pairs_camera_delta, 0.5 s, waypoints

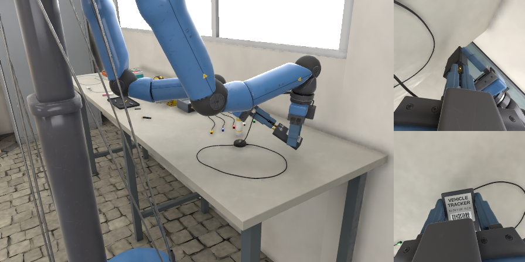R 307 23 1022, -5 91 41, -42 36 -83, 55. L 241 -26 1050, 80 57 -16, 57 -82 -4, 7. Base. Camera 477, -4 -93 -37

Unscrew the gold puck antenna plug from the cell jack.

R: position x=+1 y=+0 z=-1 rotation rx=+0.1 ry=-0.1 rz=+0.0 grip=-10 | L: position x=+1 y=+0 z=+0 rotation rx=-0.7 ry=-0.6 rz=+0.3 grip=+10 | base forward=+0 left=+0 turn_left=+0.0
